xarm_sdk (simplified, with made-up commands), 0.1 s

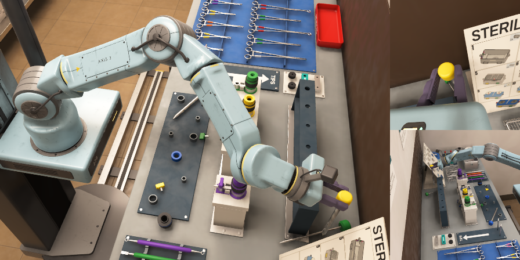R 818 -204 229, 94 -10 -32, -9 -100 2, 28. Base. Camera 597 -623 917, -12 62 -77, 98 19 0
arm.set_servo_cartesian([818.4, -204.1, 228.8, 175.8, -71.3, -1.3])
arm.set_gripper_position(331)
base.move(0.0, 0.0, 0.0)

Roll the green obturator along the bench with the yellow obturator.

arm.set_servo_cartesian([859.8, -185.1, 230.5, 177.1, -72.8, -7.5])
arm.set_gripper_position(0)
base.move(0.0, 0.2, 0.0)
